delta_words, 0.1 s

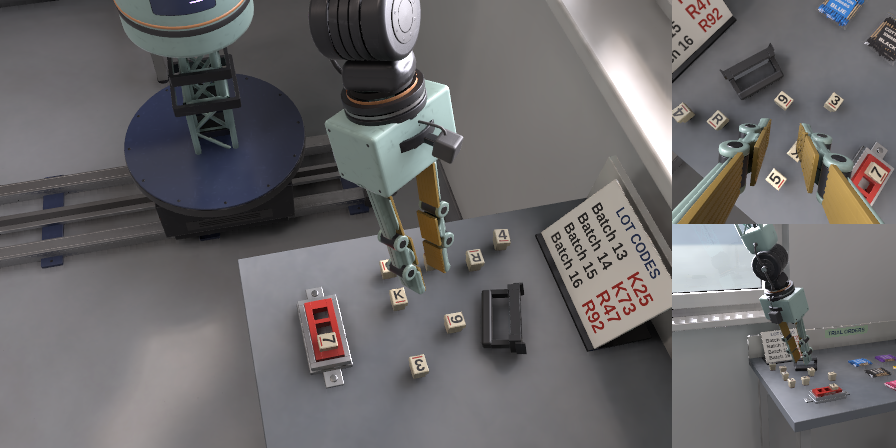R 118 740 433, 26 92 -29, -73 -1 -68, 35. Camera 836, 1 83 56, 100 -1 0

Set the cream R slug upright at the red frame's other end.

R right 20 down 2 away 14 tipnear 2 cw 9
